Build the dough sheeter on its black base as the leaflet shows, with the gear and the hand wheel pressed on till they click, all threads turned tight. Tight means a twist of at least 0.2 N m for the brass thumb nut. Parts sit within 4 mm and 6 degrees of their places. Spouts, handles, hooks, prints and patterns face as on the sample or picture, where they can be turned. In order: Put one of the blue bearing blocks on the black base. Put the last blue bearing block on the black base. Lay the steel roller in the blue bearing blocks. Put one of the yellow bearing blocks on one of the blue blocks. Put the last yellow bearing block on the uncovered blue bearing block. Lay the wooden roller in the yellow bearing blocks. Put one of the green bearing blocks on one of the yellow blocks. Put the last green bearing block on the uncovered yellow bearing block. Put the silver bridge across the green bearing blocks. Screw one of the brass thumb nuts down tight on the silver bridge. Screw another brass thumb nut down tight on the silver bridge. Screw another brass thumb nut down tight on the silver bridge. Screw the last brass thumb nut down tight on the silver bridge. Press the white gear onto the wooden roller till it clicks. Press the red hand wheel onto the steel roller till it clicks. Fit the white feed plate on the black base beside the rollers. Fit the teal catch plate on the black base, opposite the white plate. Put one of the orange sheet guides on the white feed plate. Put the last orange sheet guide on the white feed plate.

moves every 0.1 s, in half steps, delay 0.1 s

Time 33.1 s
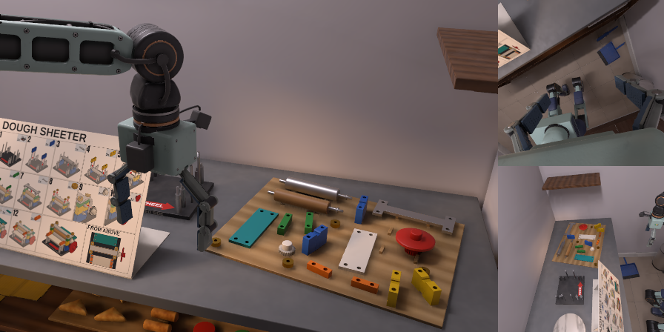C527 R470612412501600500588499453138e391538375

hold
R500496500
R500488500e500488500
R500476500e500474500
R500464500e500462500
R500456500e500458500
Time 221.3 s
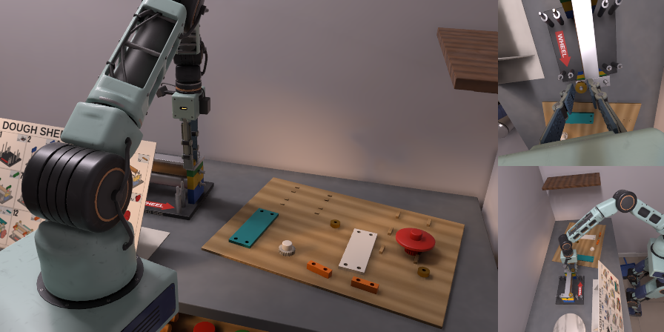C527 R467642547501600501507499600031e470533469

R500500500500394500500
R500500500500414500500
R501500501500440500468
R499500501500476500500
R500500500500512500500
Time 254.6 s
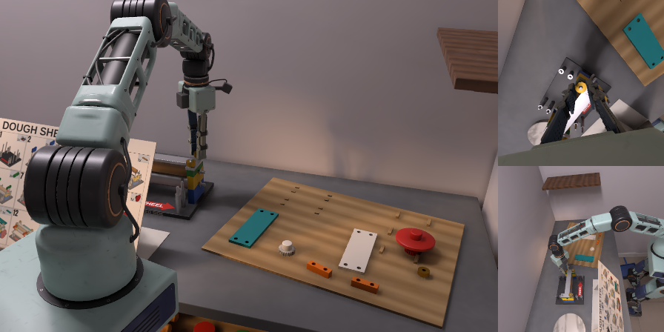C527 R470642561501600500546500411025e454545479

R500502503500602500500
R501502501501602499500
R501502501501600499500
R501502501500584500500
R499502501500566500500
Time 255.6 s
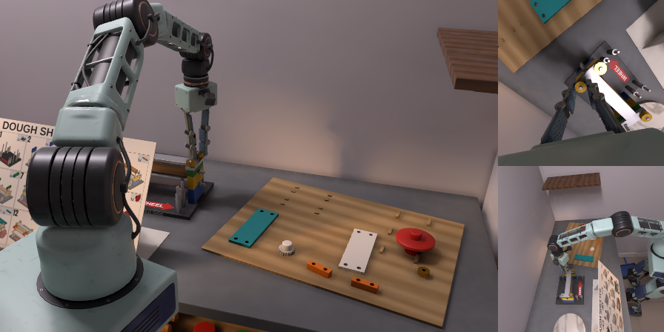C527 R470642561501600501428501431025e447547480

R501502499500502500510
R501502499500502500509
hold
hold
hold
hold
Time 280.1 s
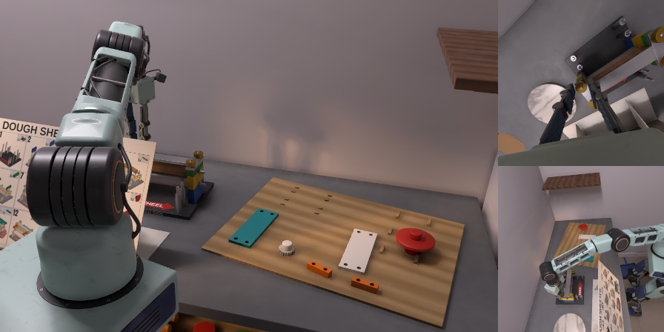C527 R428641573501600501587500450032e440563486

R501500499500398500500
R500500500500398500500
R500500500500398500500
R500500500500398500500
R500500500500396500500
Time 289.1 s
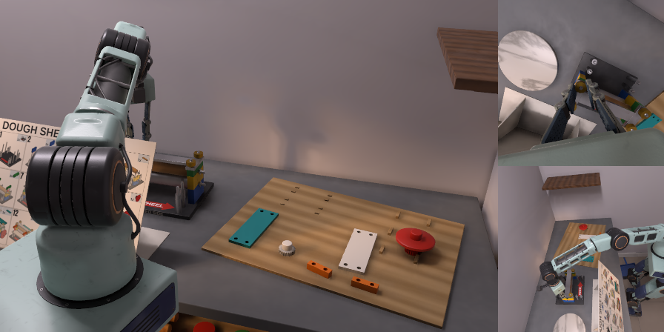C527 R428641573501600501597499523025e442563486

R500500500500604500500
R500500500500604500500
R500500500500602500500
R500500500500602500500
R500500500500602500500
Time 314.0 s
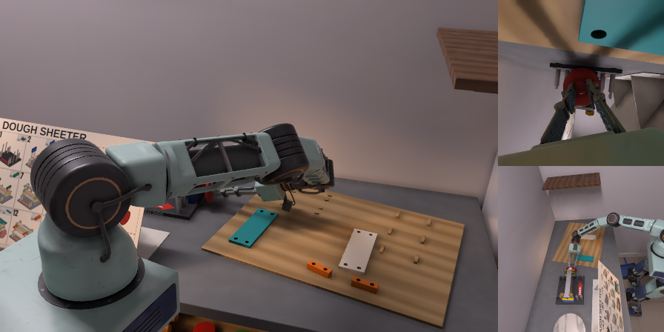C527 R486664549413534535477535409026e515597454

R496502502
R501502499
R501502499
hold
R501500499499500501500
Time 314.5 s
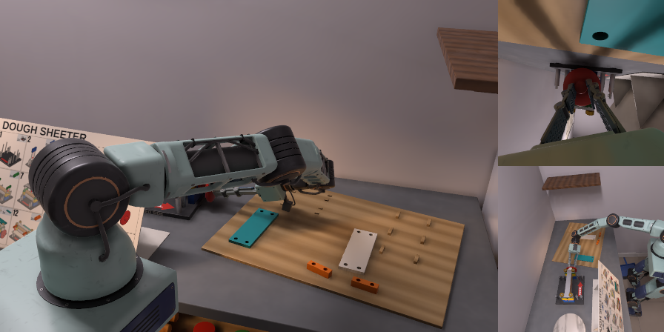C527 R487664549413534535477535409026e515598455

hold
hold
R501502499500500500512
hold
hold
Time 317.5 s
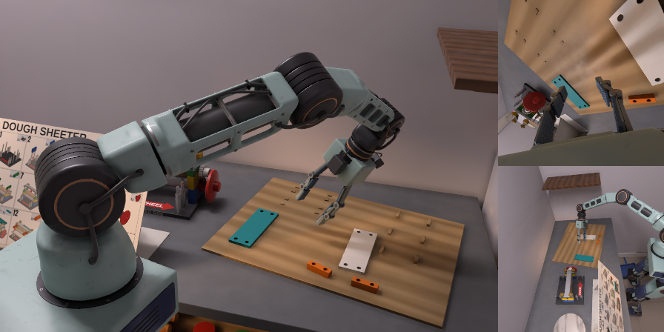C527 R547657511463592515563537431069e523559437

R562502451496470463500
R565504451493470463504
R563506453493468463500
R559510454493468466500
R548516460492474473503
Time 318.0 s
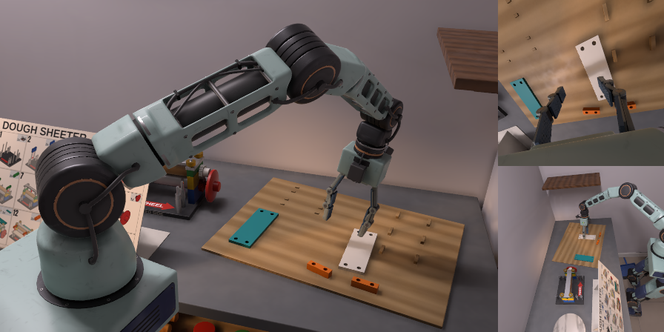C527 R565658497492600504588509454077e521549435

R534524472492482482500
R518524487495490490500
R506520497
R500512500
hold
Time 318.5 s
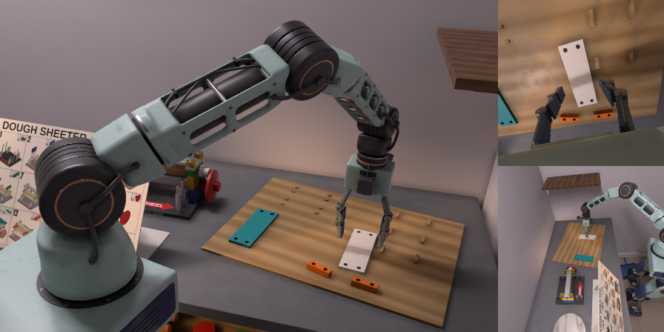C527 R569663494501600500592499462080e520550436

hold
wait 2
R500514500499500499500
R499528499
R500534500499500499500
R501530499e509522503
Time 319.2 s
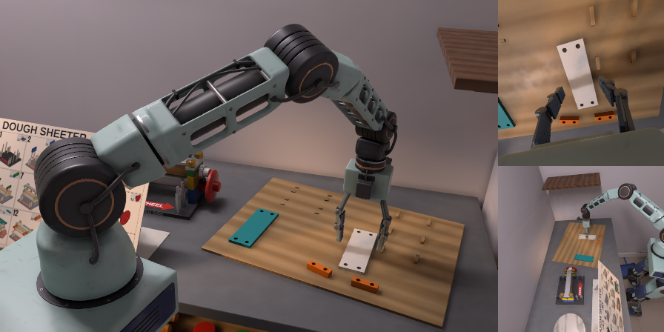C527 R569666494501600499592498462080e520552437

R500522500
R500514500
hold
R501502499
R501500499500500500460
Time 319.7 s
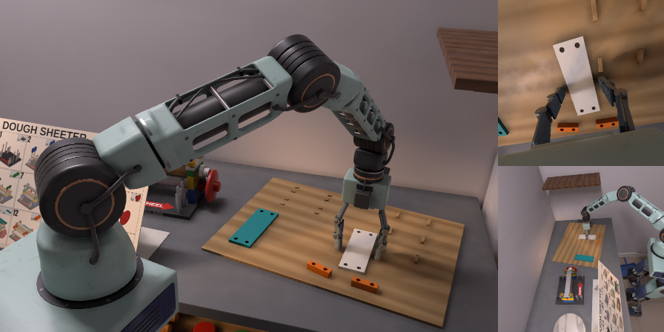C527 R569671494502600499592498462080e522555437

R500500500500500500460
R500500500500500500460
hold
hold
hold
R500500500500500500460
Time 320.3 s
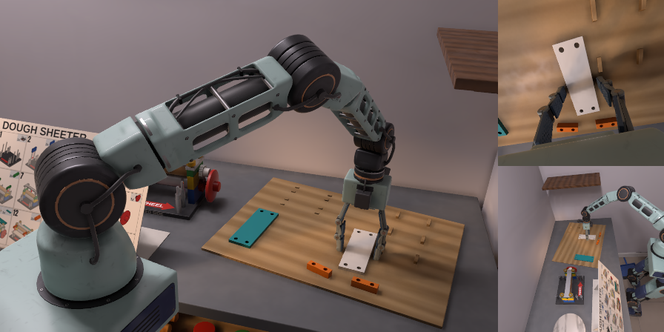C527 R570671493502600499592498462062e522555437

R500500500500500500460
R500500500500500500490
R500500500500500500490
R500500500500500500490
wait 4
R499476501
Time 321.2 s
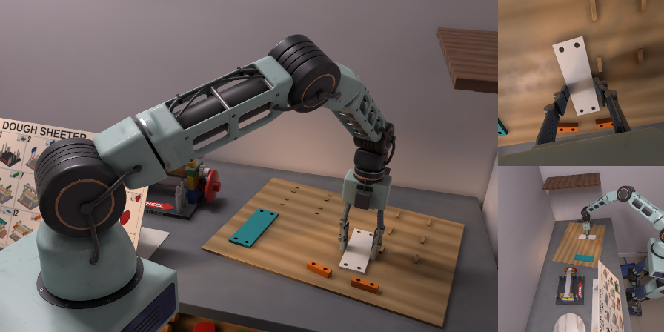C527 R570671493502600499592498462057e522555437

R494450503500498500500
R482422508500492500500
R465410514499486501500
R447412522499480501500
R430424528499474501500
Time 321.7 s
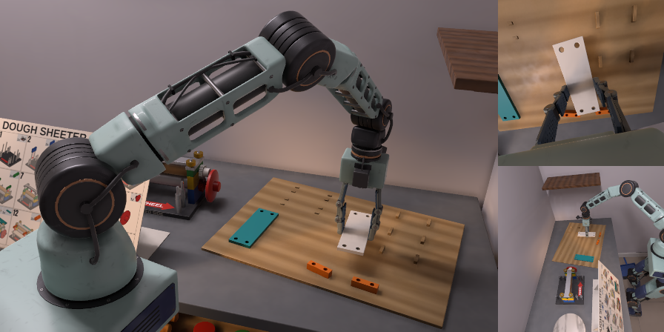C527 R564654496502600499595498469057e516541435

R419436531500468500500
R412448536501464501500e469456495
R405458537500462503500e472464501
R402468537499462501500e471470508
R404476539499462501500
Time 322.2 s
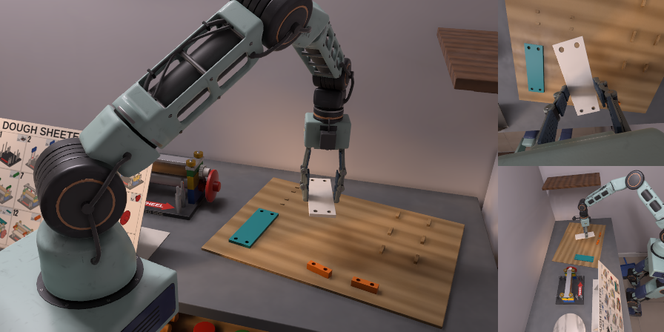C527 R541639505502600499600498500057e506528435

R402480537500462503500
R405482537501464501500
R401484539501462501500
R399484540499460501500
R402486537499462501500
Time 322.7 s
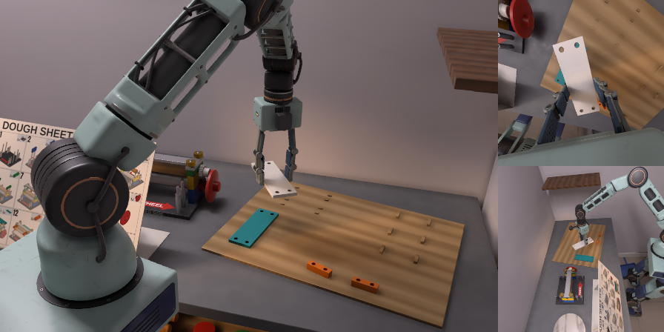C527 R517635514502600500595498533057e499524439

R402484537501462501500
R402484537501462501500e480500522
R402484537501462501500
R402486537500462503500
R401488539501462501500
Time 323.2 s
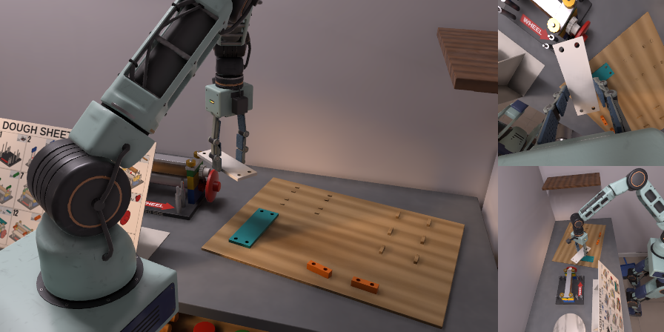C527 R487630526501600500574499567057e491524448

R401490539500462500500
R402494537500462500500
R402498537501462501500
R402508537501462501500e472528545
R406518536501464501500e472536548
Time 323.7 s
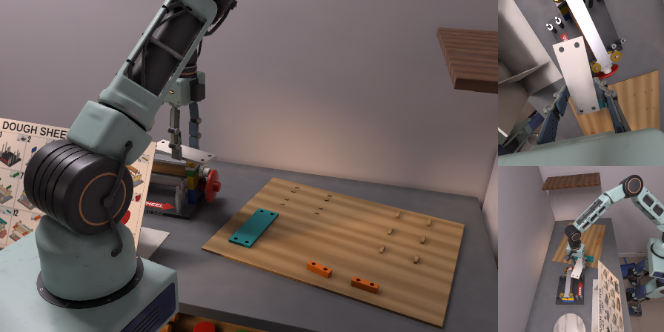C527 R463629535501600500548499588057e483527457

R427540528501470501500e475538545
R448558520501480501500e482538540
R475566509503490500500e494534530
R493562502
R501544499
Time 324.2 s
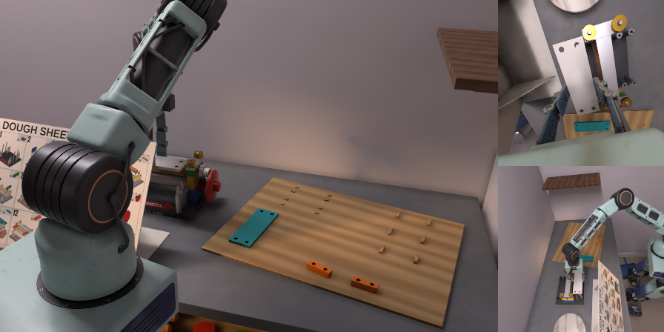C527 R445642542501600501525499597057e478538469

R501526499
R500510500
hold
hold
hold
hold
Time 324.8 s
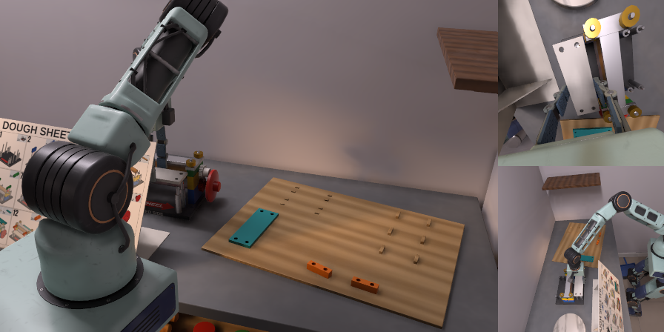C527 R445647542501600502526498597057e478540470

R501508501499500499500
R501518501
R501524501
R500524500
R501524499
R500524500
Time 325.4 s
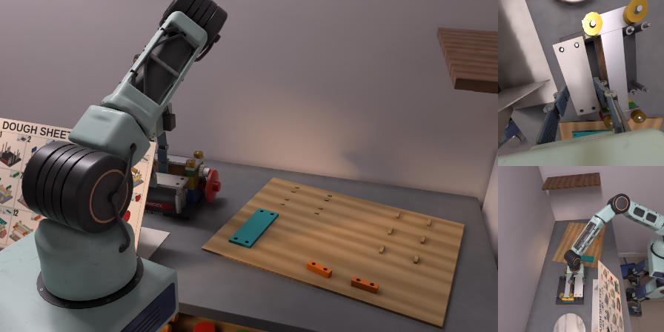C527 R445652542501600501526499597057e478542471

R500520500
R500514500
R500508500
hold
hold
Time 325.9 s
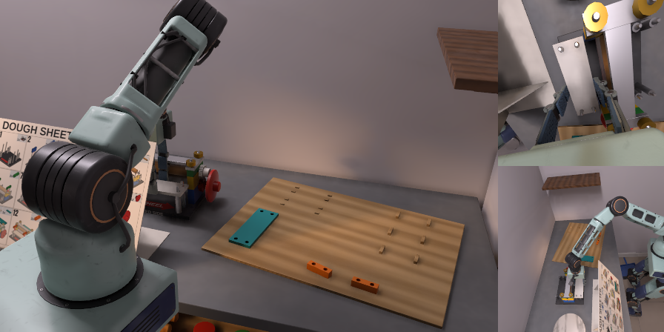C527 R445657542502600501526499597057e477544473

hold
R500502500500500500510
R500502500500500500507
hold
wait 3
R498478493
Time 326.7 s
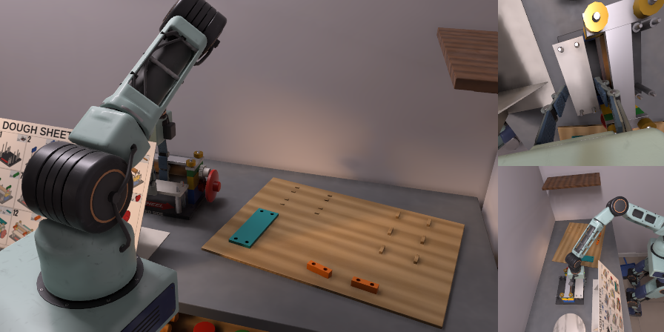C527 R445657542502600501526499597064e477544473

R497454486
R495426479500502500500
R498414473500506500503
R520418470503522500500e512440449
R547436467504540498500
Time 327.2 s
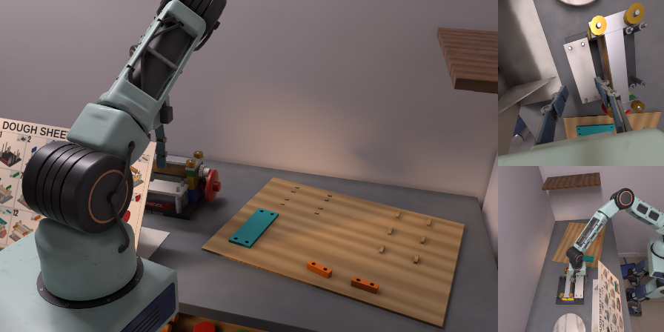C527 R445640537502600502529497596067e478531463

R568460468506554500500
R574480473508560500503
R580494476508562500500
R580500479507562501500
R581506480509562503500
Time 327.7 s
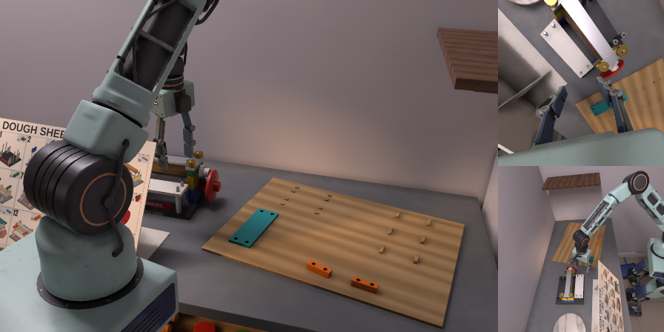C527 R462633530504600508570491571070e481520451

R581510480511562502504
R579512480511562502500
R580514482510562504500
R583520482512562505500e514494483
R580528482512560505505e515498487
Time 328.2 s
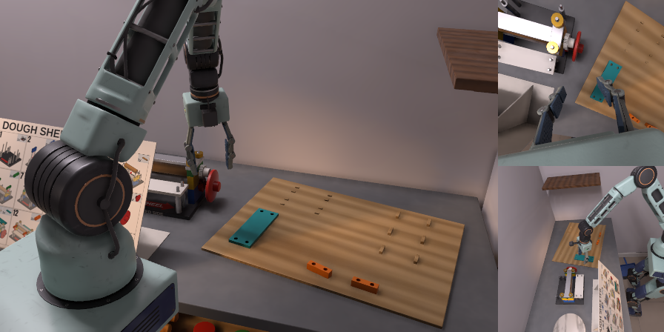C527 R484636524507599515598490518074e482515444

R579540480513560507500e514506497
R577554482513558507500e517514505
R565570484512548505500
R549580488509536505500
R528572493506522503500
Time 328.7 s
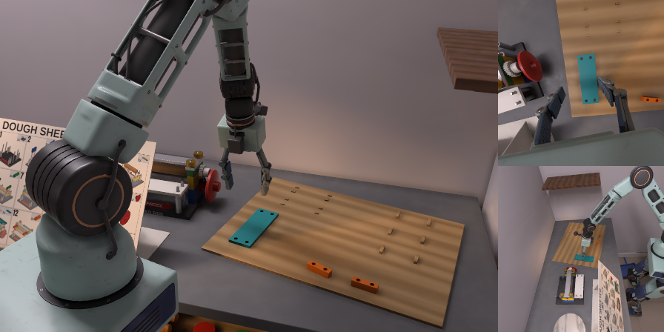C527 R505648519511597522593498465079e487518444

R513558495
R501538499501502499500
R500522500
R500508500
hold
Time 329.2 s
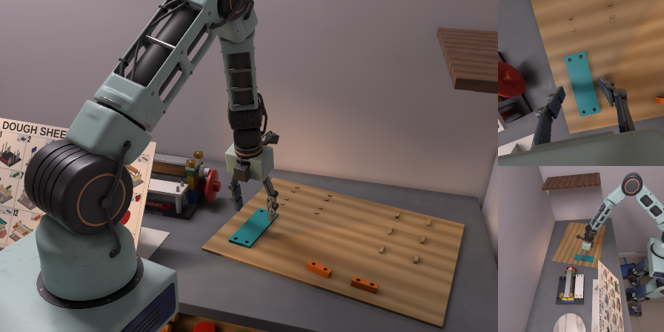C527 R509662518511596524589500455079e489525451

hold
hold
hold
R499516499
R499530499
R500536500
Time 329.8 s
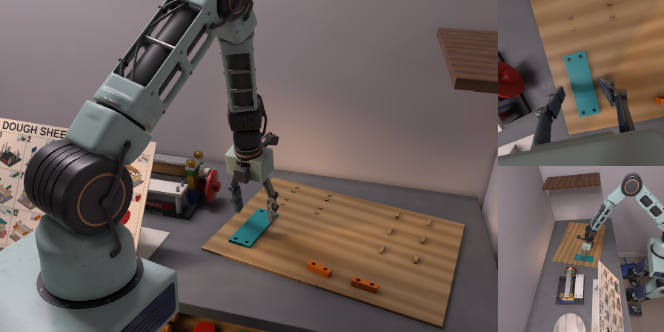C527 R508665518511597523589500455079e489527453

R501532499
R500524500
R501514501
R500506500
hold
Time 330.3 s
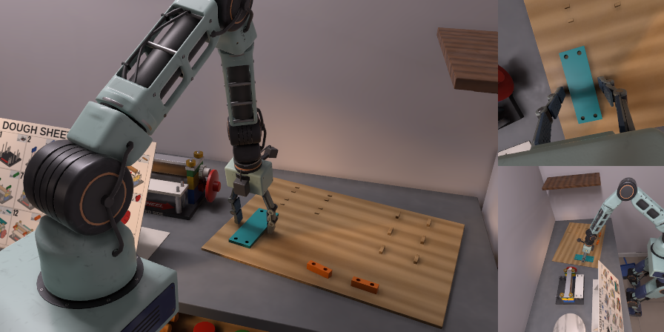C527 R509671518511597524589500455079e489530456

R500500500
R500500500499500499460
R500500500499500499460
R500500500500500500460
R500500500500500500460
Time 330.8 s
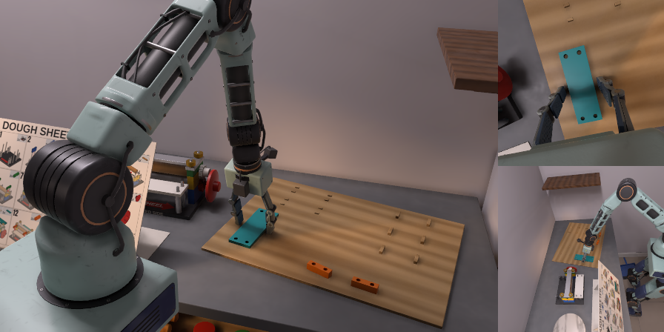C527 R508671518512597523589500455069e488530457

R500500500500500500460
R500500500500500500490
R500500500500500500490
R500500500500500500490
hold
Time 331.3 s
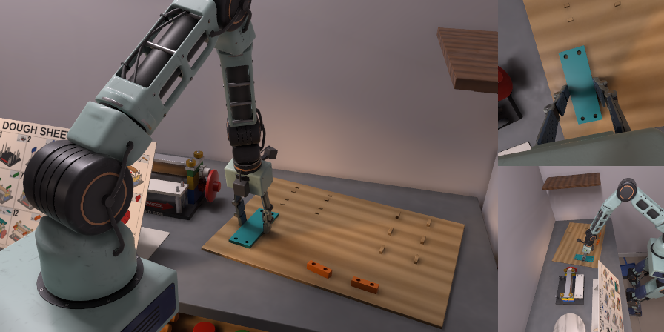C527 R509671518512597523589500455057e488530457

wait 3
R500476500
R500446500
R500414500
R499396501500498503500
R496390504499496501500
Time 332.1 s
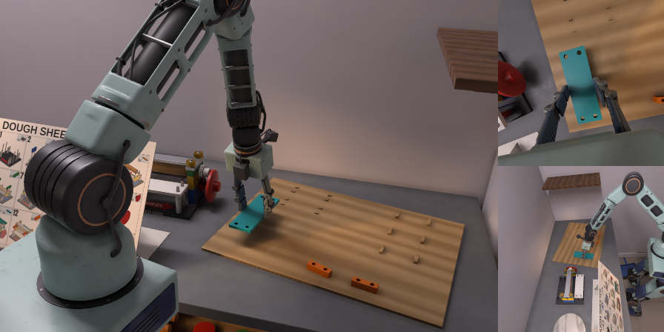C527 R508658518512596523589499455057e487524451

R491392513497490500500e497460445
R467410535494472500500
R450432557492454500500
R439454569492444500500
R433468572493438502500
